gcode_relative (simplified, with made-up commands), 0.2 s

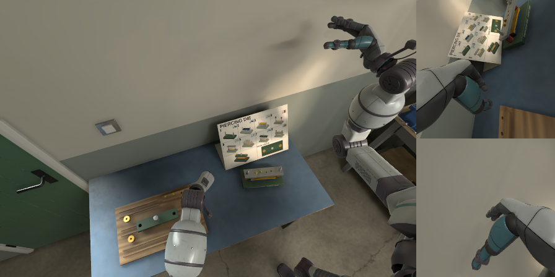R 622 -470 741, 93 36 0, 36 -93 6, 119, tips 21 -14 152, 30 130 154, 6 130 155. L 754 81 135, 45 2 -89, -15 99 -6, 13, tips 22 -34 153, 23 -82 155, 9 -54 93. Base. Camera 418 318 1156, 41 -37 -83, -71 -71 -3

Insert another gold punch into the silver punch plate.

T2 G91 G1 X23.9 Y38.6 Z-6.1 A0.1 B0.5 C-2.0 S12.9
